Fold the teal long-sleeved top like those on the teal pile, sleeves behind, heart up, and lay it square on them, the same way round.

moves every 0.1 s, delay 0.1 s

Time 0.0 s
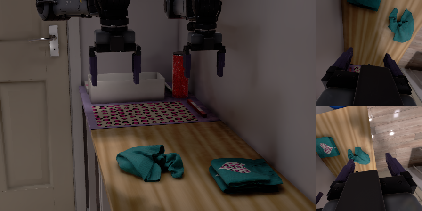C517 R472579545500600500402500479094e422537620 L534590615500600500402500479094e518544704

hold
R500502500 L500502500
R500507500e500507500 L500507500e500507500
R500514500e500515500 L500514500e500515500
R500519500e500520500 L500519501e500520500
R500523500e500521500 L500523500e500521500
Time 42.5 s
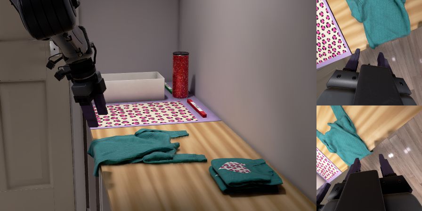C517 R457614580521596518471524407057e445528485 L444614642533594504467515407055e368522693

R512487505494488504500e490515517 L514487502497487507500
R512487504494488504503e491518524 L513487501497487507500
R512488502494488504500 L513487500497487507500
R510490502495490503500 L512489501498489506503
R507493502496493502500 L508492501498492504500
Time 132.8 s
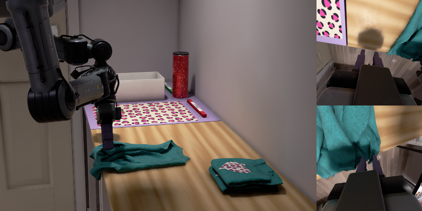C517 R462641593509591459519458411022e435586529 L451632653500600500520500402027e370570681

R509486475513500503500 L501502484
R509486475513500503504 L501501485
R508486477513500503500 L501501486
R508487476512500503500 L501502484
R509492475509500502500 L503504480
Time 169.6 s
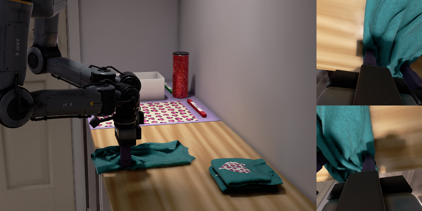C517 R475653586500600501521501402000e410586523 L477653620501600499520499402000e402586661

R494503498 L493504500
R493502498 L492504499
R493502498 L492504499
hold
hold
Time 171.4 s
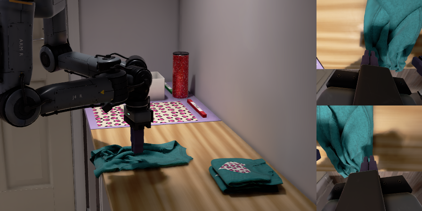C517 R487640586500600500545500411014e417587531 L484640625500600500495500400008e413586670

R530497502500484500500 L520497510500516500500
R530497502500484500505 L520497509500516500505
R530496502500484500500 L520497510500515500500
R528496502500484500500 L520497509500515499500
R519498502500484499500 L515498506500517499500
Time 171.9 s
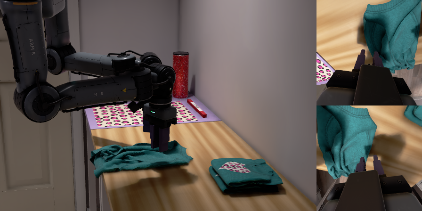C517 R502639587500600500568500426026e426587539 L494639629499600500468499405026e416587666

R510500503500483499500 L510499502500518500500
R506501502500482500500 L507500500500517500500
R507500503500482500500 L509500500500517500500
R507500504500483500500 L509500500500518500500
R507500503500483500500 L508500500500518500500
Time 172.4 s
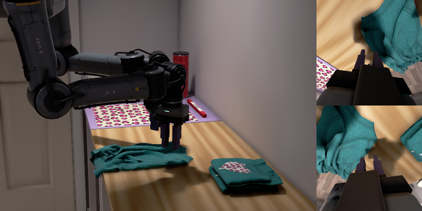C517 R509638588500600500588500453026e432586542 L500638631499600500439500421026e418587662

R506500503500482500500 L508501500500517500500
R506500503500482500500 L508500500500517499500
R507500503500483500500 L508500500499518499500
R507500503500483500500 L508500501500518500500
R507500504500482500500 L508500500500517500500
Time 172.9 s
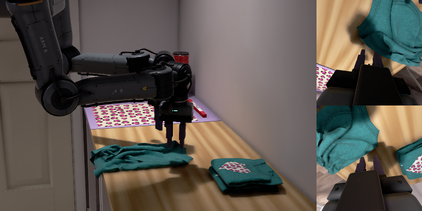C517 R513638590500600500599500488026e437585545 L505638631500600499414500449026e420587659

R507500504500482500500 L509500500500517500500
R507500503500483500500 L508500500500518500500
R506500502500484500500 L507500500500517500500
R504499502500490500500 L504500500500510500500
hold
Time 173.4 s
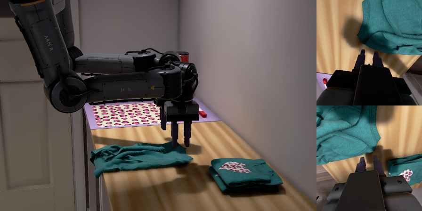C517 R517638592500600500598500520026e441584547 L509638631500600500402500479026e423587656

hold
L500500500
R500502500 L501501500
R502508504 L505507497
R504514508500500500503 L509514493500500500503
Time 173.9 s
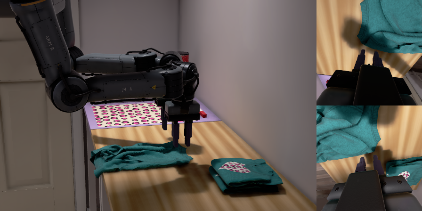C517 R517638592500600500598500521026e441584547 L510638631500600500402500480026e423587656

R506516509 L511516491
R505516509 L510516492
R503515506 L505515496
R501514502 L501514499
R500512500 L500513500
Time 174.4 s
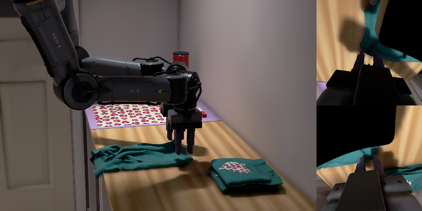C517 R519647596500600500598500521029e447582546 L514647627500600500402500480029e428587652

R500512500 L500512500
R500512500 L500512500
R500511500 L500512500
R500507500 L500507500
hold
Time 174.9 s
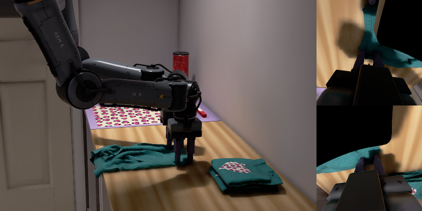C517 R519653596500600500598500521029e449581545 L514653627500600500402500480029e428586651

hold
hold
R499503500500500500492 L499503500500500500492
hold
hold
R498503499
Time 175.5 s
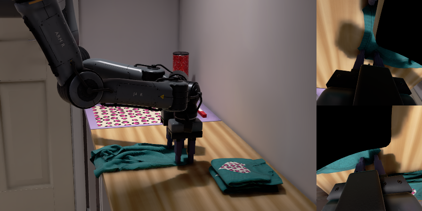C517 R519653596499600499598501521029e450581545 L514653627499600500402499480030e428586651

hold
R499503499501500499503
R499503499501500499497 L499503500500500499497
R498503499500500500500 L499503500500500499496
hold
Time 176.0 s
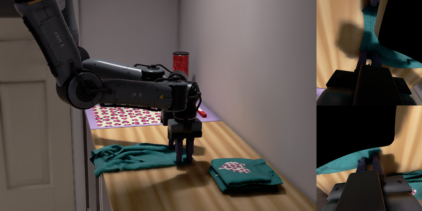C517 R519653596500600500598500521024e449582545 L514653627499600500402499480019e428586651

hold
hold
hold
R499503499500500500493 L498503500500500500494
hold
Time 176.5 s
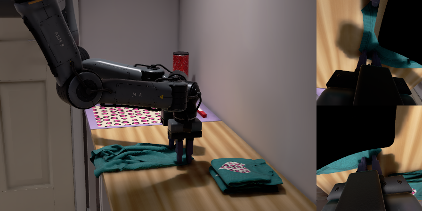C517 R519653596500600500598500521013e449581545 L514653627500600500402500480014e428586651

R499503499
hold
R499503499500500500497 L499503500500500500496
hold
R499503499500500500497 L498503501500500500497
R498503499
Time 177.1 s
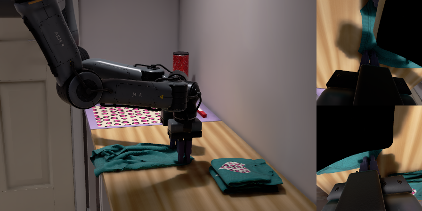C517 R519653596500600500598500521005e449581545 L514653627499600499402499480005e428586651

R498503499500500500503 L498503500500499500503
hold
L498503501501500500500
hold
hold
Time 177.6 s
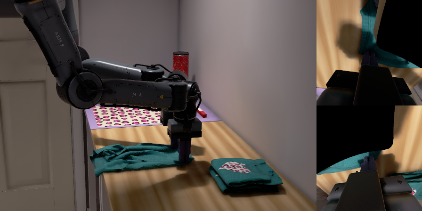C517 R519653596500600500598500521005e449582545 L514653627500600500402500480006e428587651

R499500500 L499500500
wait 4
L499501500500500500497
R499501499500500500495
hold
hold
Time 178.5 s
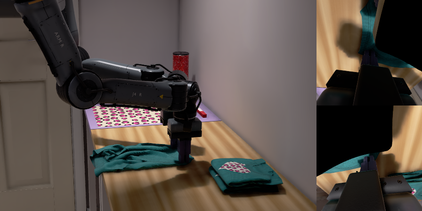C517 R519653596500600500598500521005e449582545 L514653627500600500402500480005e428587651

R500501500
hold
hold
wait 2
R500495499500500500510
R500489499500500500515
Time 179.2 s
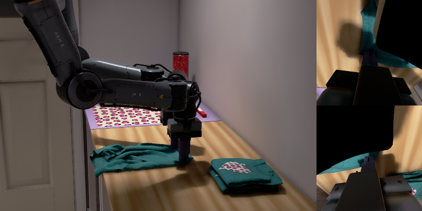C517 R519652596500600500598500521002e449582545 L514653627500600500402500480004e428587651

R502491499499500503500
R502496500498500507525
R504497501498500509500
R503497501499500509500
R501498501499500505500
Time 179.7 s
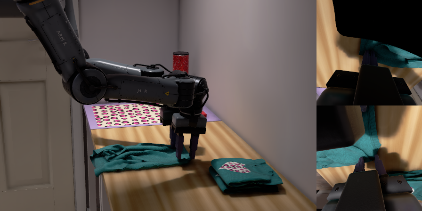C517 R520649596489599497597511521033e452580550 L514653627500600500402500480004e428587651

hold
hold
hold
R501502500500504500503
R502504500500508500507 L500501500
